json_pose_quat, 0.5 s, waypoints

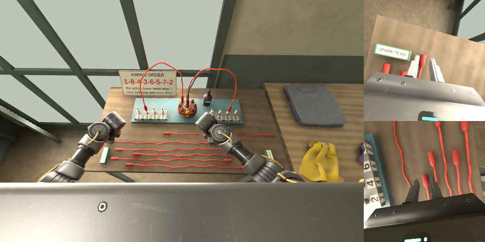R 438 -195 51, -1 -42 -91, -100 1 0, 27. L 449 400 51, 0 50 -87, 100 -1 0, 27. Base. Head 0 60. Camera 117 0 818, 50 0 -87, 0 -100 0
{"right": {"position": [0.438, -0.195, 0.051], "rotation": [0.154, 0.685, -0.696, 0.153], "gripper": 0.027}, "left": {"position": [0.449, 0.400, 0.051], "rotation": [0.181, -0.685, -0.682, -0.182], "gripper": 0.027}, "base": [0.000, 0.000, 0.000], "head": [-0.001, 1.048]}

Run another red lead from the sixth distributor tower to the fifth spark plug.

{"right": {"position": [0.438, -0.194, 0.016], "rotation": [0.154, 0.681, -0.699, 0.154], "gripper": 0.021}, "left": {"position": [0.448, 0.401, 0.016], "rotation": [0.183, -0.688, -0.678, -0.186], "gripper": 0.021}}
